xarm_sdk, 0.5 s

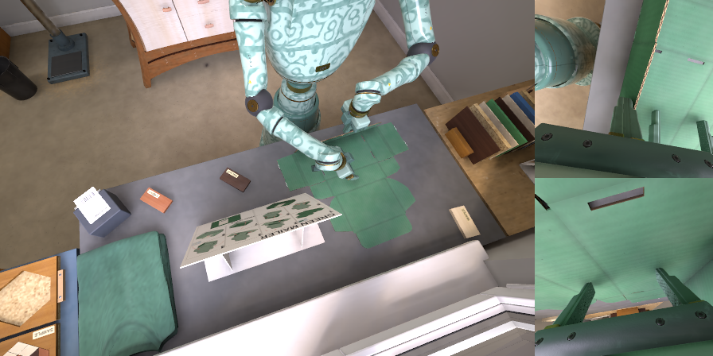R 490 -8 18, 2 65 -76, -100 2 0, 95. L 362 30 67, -1 -1 -100, 100 -1 -1, 0. Base. Camera 739 -452 872, -34 14 -93, 36 93 0
right.set_servo_cartesian([489.7, -7.9, 18.3, -179.8, 40.6, -91.0])
right.set_gripper_position(736)
left.set_servo_cartesian([362.0, 30.1, 67.5, -179.5, 0.5, 89.5])
left.set_gripper_position(0)
base.move(0.0, 0.0, 0.0)

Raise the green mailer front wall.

right.set_servo_cartesian([487.9, -7.7, 11.0, -179.6, 40.0, -90.8])
right.set_gripper_position(742)
left.set_servo_cartesian([390.2, 30.9, 49.7, -179.9, 0.2, 89.7])
base.move(0.0, 0.2, 0.0)
